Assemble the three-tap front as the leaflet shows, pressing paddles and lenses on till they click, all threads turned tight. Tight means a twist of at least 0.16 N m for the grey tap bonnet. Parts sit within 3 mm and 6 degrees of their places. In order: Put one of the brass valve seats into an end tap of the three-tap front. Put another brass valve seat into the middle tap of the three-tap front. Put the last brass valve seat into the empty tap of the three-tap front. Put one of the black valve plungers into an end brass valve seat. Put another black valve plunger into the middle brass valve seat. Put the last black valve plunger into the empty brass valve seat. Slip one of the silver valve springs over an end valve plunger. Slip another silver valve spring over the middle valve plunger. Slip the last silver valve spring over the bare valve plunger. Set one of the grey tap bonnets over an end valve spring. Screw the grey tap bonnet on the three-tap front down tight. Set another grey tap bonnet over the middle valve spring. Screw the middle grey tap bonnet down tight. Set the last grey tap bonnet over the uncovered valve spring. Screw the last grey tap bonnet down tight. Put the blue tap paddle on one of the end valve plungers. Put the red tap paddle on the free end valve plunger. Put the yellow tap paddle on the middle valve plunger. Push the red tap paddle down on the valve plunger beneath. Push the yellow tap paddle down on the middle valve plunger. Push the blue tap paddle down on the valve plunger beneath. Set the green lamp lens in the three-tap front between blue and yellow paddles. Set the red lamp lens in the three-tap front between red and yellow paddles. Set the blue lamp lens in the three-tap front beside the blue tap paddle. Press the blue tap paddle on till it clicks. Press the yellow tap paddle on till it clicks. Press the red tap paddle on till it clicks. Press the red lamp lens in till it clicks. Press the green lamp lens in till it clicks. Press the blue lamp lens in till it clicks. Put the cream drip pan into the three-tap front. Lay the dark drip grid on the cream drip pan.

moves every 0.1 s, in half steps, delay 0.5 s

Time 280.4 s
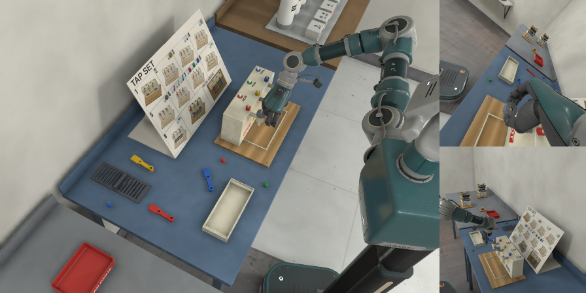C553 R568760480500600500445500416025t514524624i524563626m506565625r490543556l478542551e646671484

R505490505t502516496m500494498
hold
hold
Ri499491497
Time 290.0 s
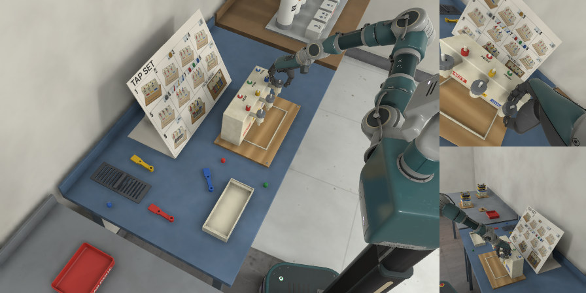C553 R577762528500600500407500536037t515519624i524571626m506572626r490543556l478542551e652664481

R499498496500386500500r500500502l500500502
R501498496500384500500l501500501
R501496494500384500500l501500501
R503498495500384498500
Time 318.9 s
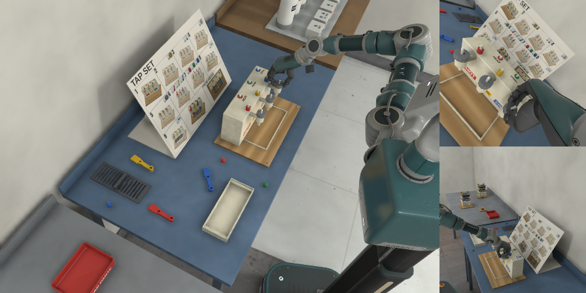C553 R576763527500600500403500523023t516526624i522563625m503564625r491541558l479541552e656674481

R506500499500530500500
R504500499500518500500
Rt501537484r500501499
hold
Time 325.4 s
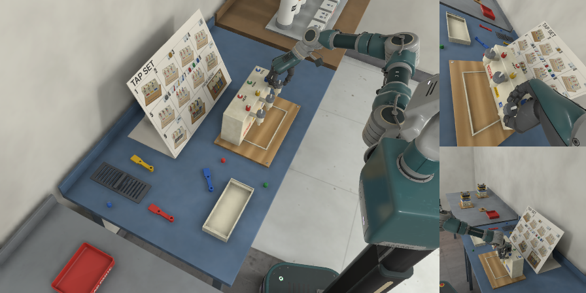C553 R577763527500600500403500476026t515524624i524564625m506567625r490540565l479539559e653683483

R501500504502552498500t510538484i496482493m499480491r500500497l500500498
R503500507502552498500m499479491l500500498
R504500509502552500500r500501498l500501498
R504500509500548500500l500501498
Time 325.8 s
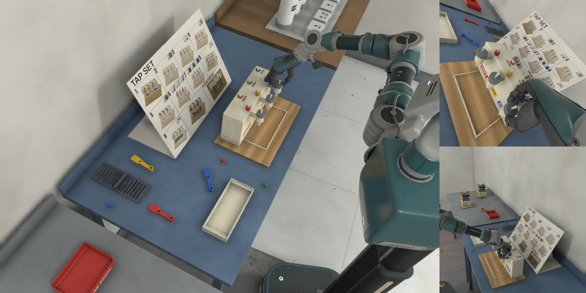C553 R577763527500600499400500500025t511525624i524563625m506568625r490540561l479540555e656680481

hold
R506500508502512498500r499501499l500501499
R506500508
hold
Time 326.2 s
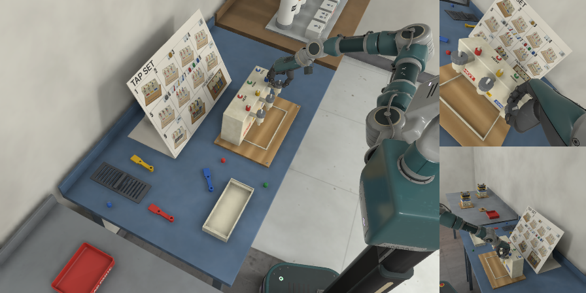C553 R576763526500600499405500531021t513527623i523560624m506567625r490540558l479540553e657674480

Rt509536484i498485494r500502499
R506500508500500500500t506525491i499490496m499486494r500501499
Rt501506499i499498499m500496499r500499500
R506500508500500498500t500499500i499501500m500501500
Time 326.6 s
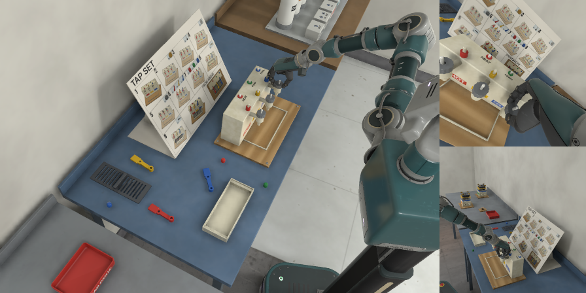C553 R576763526499600500411499546021t513527623i523560624m507567625r490541557l478542551e652665481

Rt499499500i499501500m500501500
Rt499499500i499501500m500502500
R506502501502492498500t499499500i499501500m500502500
R506502501502478498500t499495500i499507500m500505500r500500502l500499501
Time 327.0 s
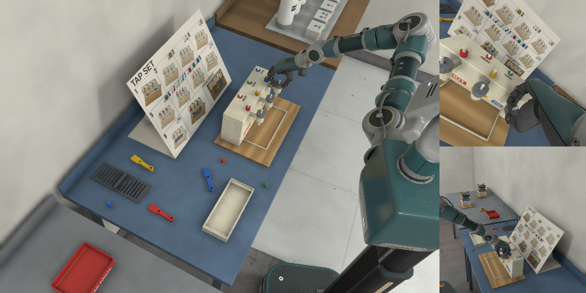C553 R576763526499600499411499546022t513527623i524560624m507568625r490542556l478542551e653665481

R506500501500458498500t500495500i499509500m499503500r500500504l501497503
R502500498500444500500t501497500i499508500m499504500r500499503l500498505
R497500493500432500500t502500500i500505500r500499506l500499503
R497498493500422500500i500502500l500500502
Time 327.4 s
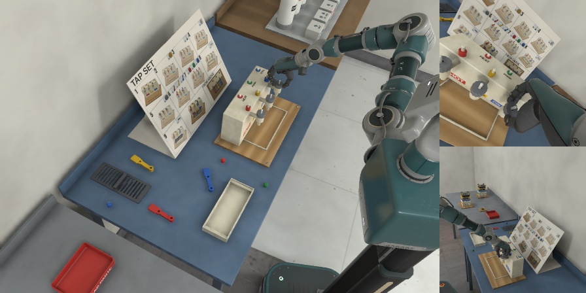C553 R576763527499600500410500544028t514524624i524564625m507570625r490541556l478542551e654666481

R497496493500430500500t501505500i501497500m500496500r500500505l501500504
R497496495500460502500
Ri500496500
Rt500498500i500496500m500496500
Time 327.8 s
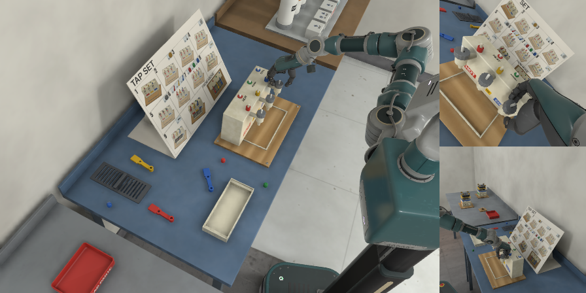C553 R578763528500600500400500508039t514520624i523574625m506574625r490540561l478539555e657679481

Rt500498500i500496500m500496500
Ri500496500m500496500
Ri500496500m500501500
Ri500496500
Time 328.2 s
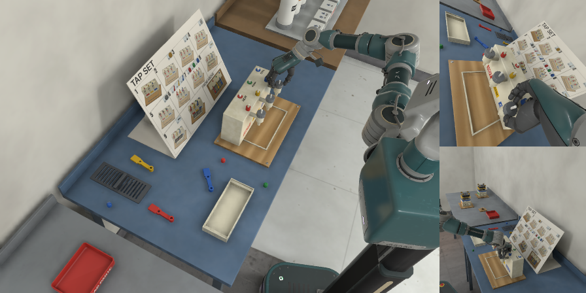C553 R577763527499600500403499476033t515523624i524572625m506571625r490540566l479539559e653684483

Ri500496500
Ri500498500
Rt501514497i499495498m500493498r500500499l500500499
Rt503529491i498487495m500486495r500500497l500500498
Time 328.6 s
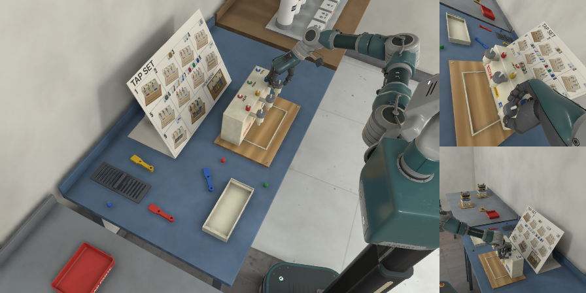C553 R577763527499600500403499476031t515522624i524567625m506567625r490540566l479539559e653684483

Rt503534488i497484494m499484494l501500497
Rt502526492i498487496m499488496r500500497
R500500498500508498500t502526492i498486496m499486495r500500497l501501498
R500500500500528498500t503530489i498484494m500484493r500500497l500500498
R500500500500544500500t504534486i497482493m500482492r500500497l500500498
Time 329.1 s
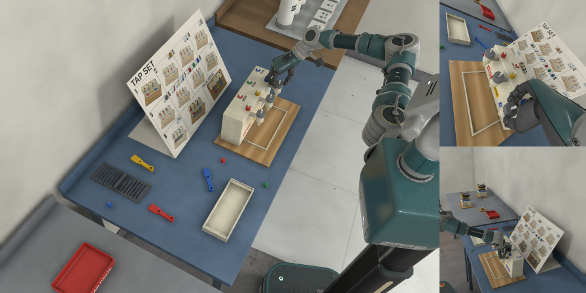C553 R577763527499600500403499476026t515525624i524564625m506567625r490540565l479539559e653684483

R500500500500552500500t506538483i497481492m500480491r500500497l500500498
R500500502502552500500t509537484i497482493l500501498e510466494
R501500504502552500500i497484494m498479491r500501498l500501498
R503500507502554500500t514538483r500501498
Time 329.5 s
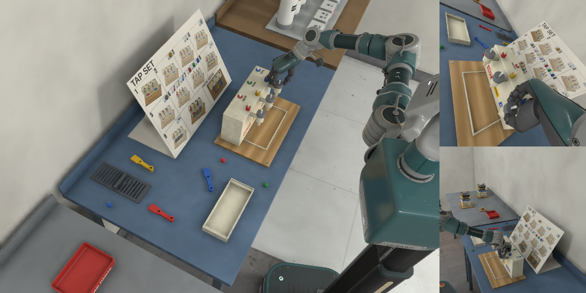C553 R577763527500600500402500478024t515526624i524563625m505567625r490540562l479540556e653684483

R504500509502554500500t517538483m496477490l500501499
R502500509502544500500t520537484r500501499l500501499
R504500509500526500500t523537483
R504500509t526538483r499502499
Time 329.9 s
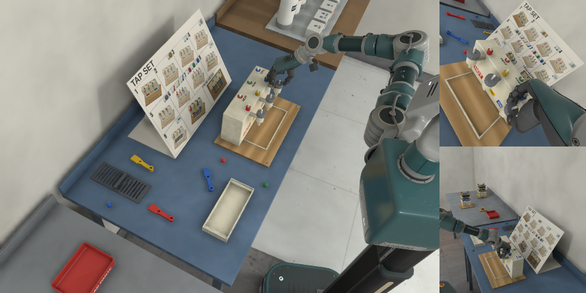C553 R577763527500600499401500511022t508527623i525560624m509568625r490540559l479540553e657679481

hold
hold
Rt499514495i498495498m501488496
R514502503500500498500t487480507i501501500m500505501r500499500
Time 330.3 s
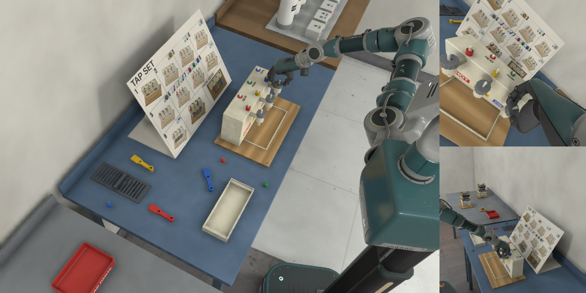C553 R576763526499600500410500544020t501528622i525557624m505568625r490541557l478541551e653666481

R516500500500502498500t485477508i501502501m500509503
Rt486476507i502503500m500510502
R516504504501494496500t486477507i501503500m500507501
R515508505501480496500t486479506i501503500m500506501
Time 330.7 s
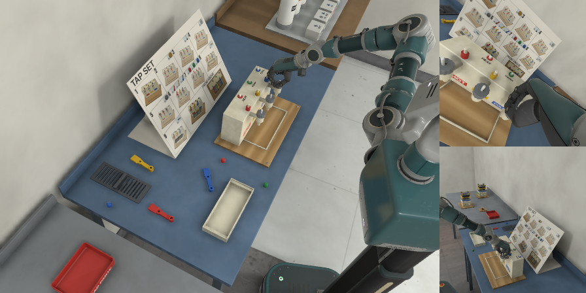C553 R574763527498600500411499545000t527550615i523555623m504561623r490542556l478542551e653666481

R516508504501462496500t483471506i500510501m500512501r500500503l500499501
R514508503500444498500t481467507i499511502m501514502r500499504l501498505
R514508503500432498500t478462507m502516502r500501505l500499504
R513510505502422498500t479463505i499505501m502511501r500499505l500499503
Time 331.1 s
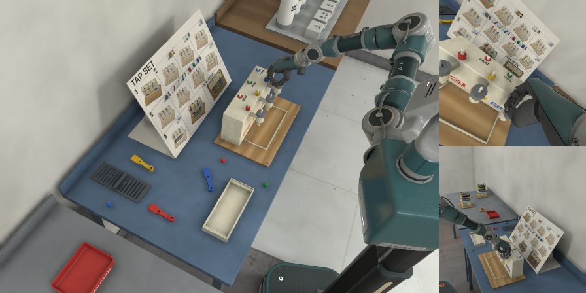C553 R575762527498600499411499546003t528544618i525558623m505566624r490541556l478542551e653666481

R500502498500424500500t494496500i499496500m501497500r500499506l501499505
R497496493500452500500t505510500i499499500m500495500l501499504
Rt507499500m500495500
R502496492t505494500m500494500
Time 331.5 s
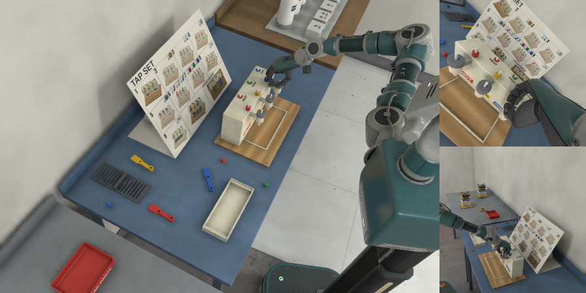C553 R575762526499600499403499524016t527539619i525567625m505573625r490541559l478540553e657676480

Rm500494500
R500498498m500494500
Rm500494500
Rm500494500
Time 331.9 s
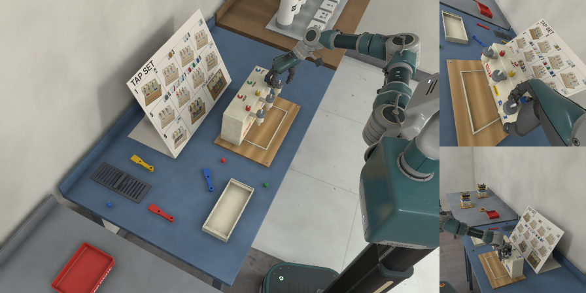C553 R577764528500600499403500477046t510513625i524570626m506578626r490540566l479539559e653684483

Rm500494500
Rt500509500i500496499m500497498r500500499
Rt501523497i499489497m500491495r500500497l500501498
Rt503537492i498483495m499485492l501500497
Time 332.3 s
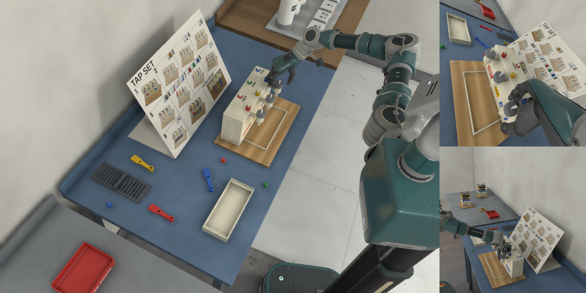C553 R577763527500600499403500476049t515507625i523571626m506571626r490540566l479539559e653684483

Rt503536489i498483495m499482492r500500497l501500497
Rr500500497l501501498
R502498498500506500500t503533488i498480494m499476491r500500497l500500498
R502500498500524500500t503534487i497479493m499475490r500500497l500500498
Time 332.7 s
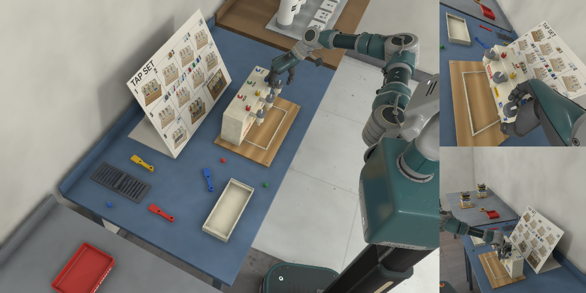C553 R576763527500600499403500476045t515509625i523570625m506567626r490540566l479539559e653684483

R502500500502542500500t504535486i497479493m502474489r500500497l500500498
R504500501500550500500t505536485m503477489r500501497l500501498
R506502501500552500500
R505502503500552498500t510537485i496483493m499474487r500501498l500501498
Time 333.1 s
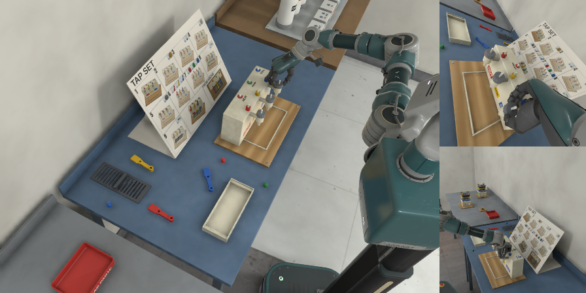C553 R576763527500600499403500476024t515525623i523562624m506565624r490540562l479539556e653684483

R505502503502552498500
R507502504502554498500t515537485m498473486r500501499
R507502506500548500500
R507502506500530500500t522537485i495486493m497471485r500501499l500501499
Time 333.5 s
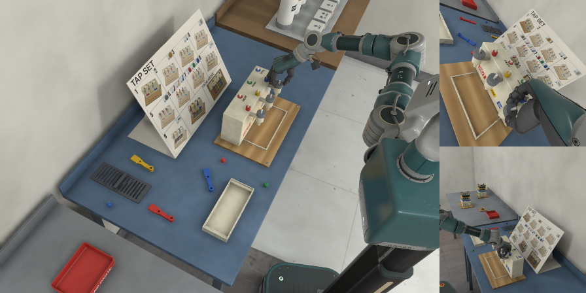C553 R576763527500600499400500500023t511524624i525558625m506564626r490540559l479540553e656681481

Rt526537485r499501499
hold
Rt527539484i494487493r500501500
Rt506525492i496491496m498481492
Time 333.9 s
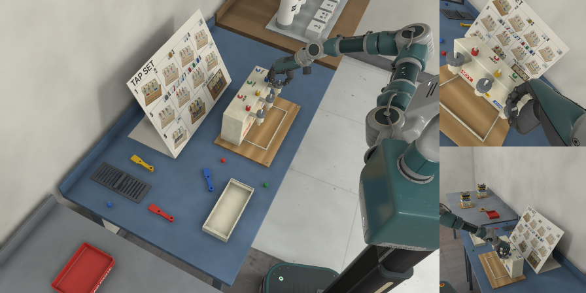C553 R575763526499600500408499539020t502525622i525554624m507565626r490541557l478541551e655669480

Rt488488505i501500500m500499500
Rt486475508i503502501m500509503r500499500
Rt486475507i503503501m501510503
R518506502t486475506i502503500m500507501
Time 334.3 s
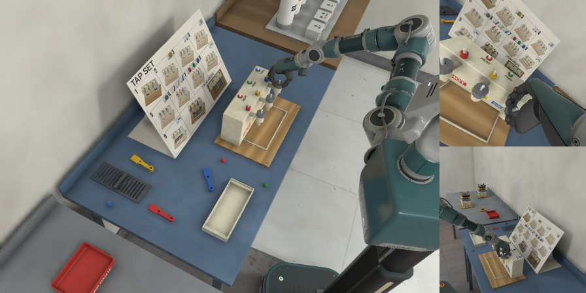C553 R575763526498600500411498545008t525535621i524552623m507564626r490542556l478542551e653667481

Rt486477505i501503500m500504500
Rt484472505i501510500m500506499r500499502l500499501
Rt484465505i500515501m500511499r500499506l501498505
R518508504501500496500t482461505i499514501m499513500l500499504
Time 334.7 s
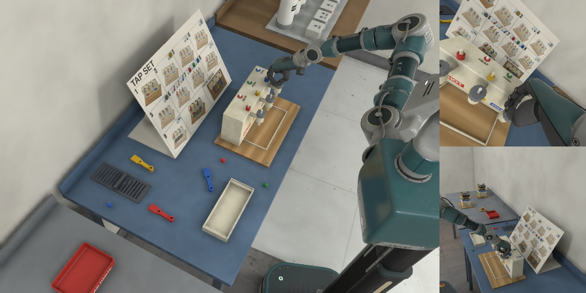C553 R574762527498600500411498546000t528546617i524554623m507561625r490542556l478542551e653666481

Rt480461504i498509501m499513501l501498504
Rt493492501i498504501m499502501r500500502l501499504
Rt503512501i498501501m500497501r500500502l501499504
Rt506517501m500496500r500500502
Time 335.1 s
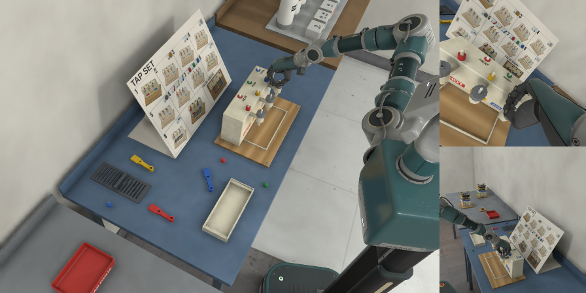C553 R574762527498600499412498547009t527540618i526562624m507565624r490541557l478541551e653666481

Rr500500502
Rt503506500r500500502l500500501
hold
hold
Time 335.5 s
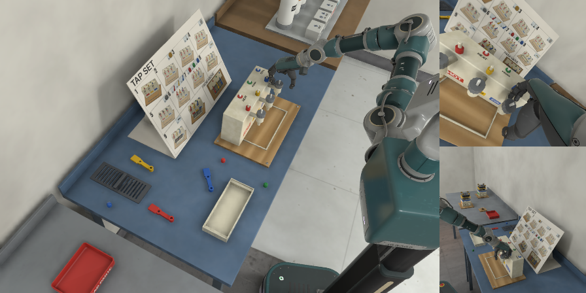C553 R578763529499600499412500547057t509504624i524574625m506577625r490541563l479539557e654666481

R497500497
hold
hold
R499494496
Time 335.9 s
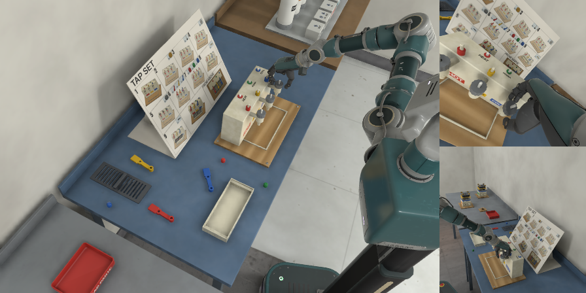C553 R577763528500600500412500547041t514519625i524574626m506574625r490541565l479539559e653665481

R499486496
R498480498
R499476496
R499476496
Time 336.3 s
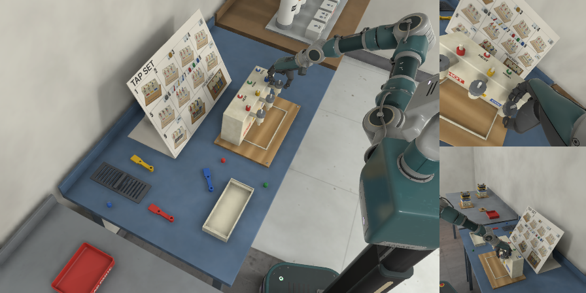C553 R577763528499600500412500547039t515520625i524574626m506573625r490541566l479539560e653666481

R499480496
hold
R498496498
hold
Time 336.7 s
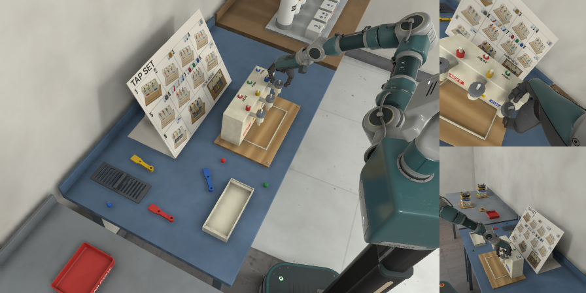C553 R576760528499600500412500547039t515520625i524574626m506574625r490541566l479539560e654664480

hold
hold
Rt515507500i501510500m500505501r500500501
Rt541526492i502533495m500521503r500498515l500499504
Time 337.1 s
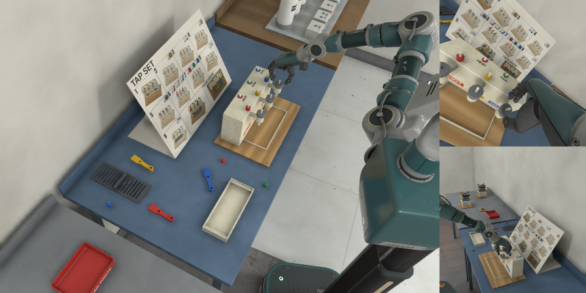C553 R576757528500600500412500547039t515520625i524574626m506574625r490541566l479539560e655663479

Rt551547477i503553484m500555495r496523547l496508529
Rt535561461i502551476m499568479r493574548l487542544
Rt500562455i501532480m499554475r492604512l479576524
Ri500513490r496579484l485573496
Rt489515489i500506495m499504496r500525487l494536487
Rt499497503i496493507m499493506r501502498l499511491
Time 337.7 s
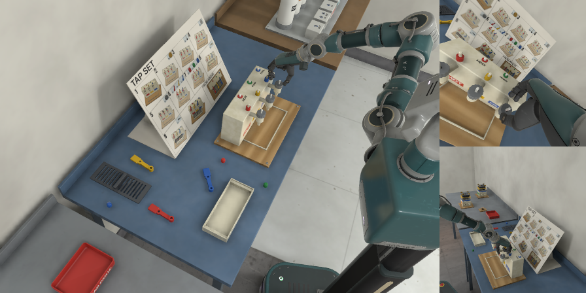C553 R576757528499600500412500547043t545534622i525596624m506589628r490538576l479538563e655663479

Rt498485511i491464523m499452521r501476514l500496502
Rt488472514i491431526m500409503r504433511l507462513
Rt476461508i496420513m502408464r506408477l516428495
Rt468458496m503446454r506431452l516432467
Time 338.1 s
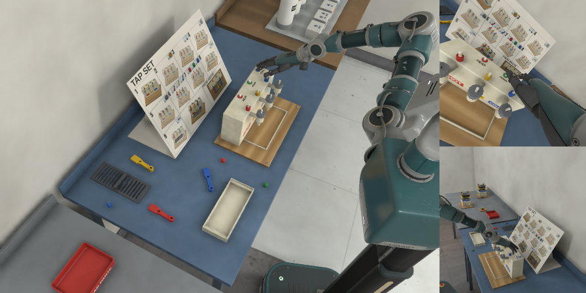C553 R576757528499600500412500547028t560602574i527639602m505651605r482640603l460615593e655663479

Rt477472493i500457497r503472454l505462461
Rt486483496i500487497m501497491r501496478l505492474
Rt494497495i500495498m500499494r500500492l504500493
Rt497497498m500500495l501501496
